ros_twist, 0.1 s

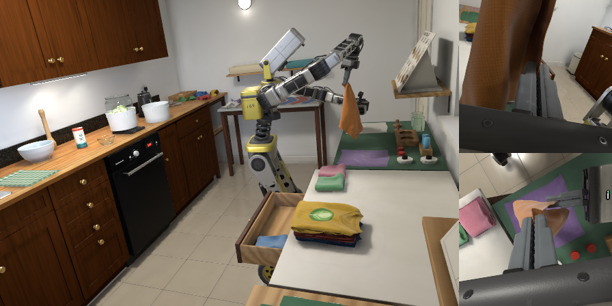R 437 -56 1210, -24 10 -97, 40 92 0, 2. L 444 -29 1035, -47 -88 3, -88 47 0, 2. Base. Camera 332 -1957 1501, -27 91 -31, 96 24 -14

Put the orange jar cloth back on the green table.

right_twist: {linear: {x: -0.001, y: 0.008, z: -0.002}, angular: {x: 0.00, y: 0.00, z: 0.00}}
right_gripper: {position: 0.005}
left_twist: {linear: {x: -0.003, y: 0.008, z: 0.000}, angular: {x: 0.00, y: 0.00, z: 0.00}}
left_gripper: {position: 0.000}
cmd_vel: {linear: {x: 0.005, y: 0.000}, angular: {z: 0.36}}
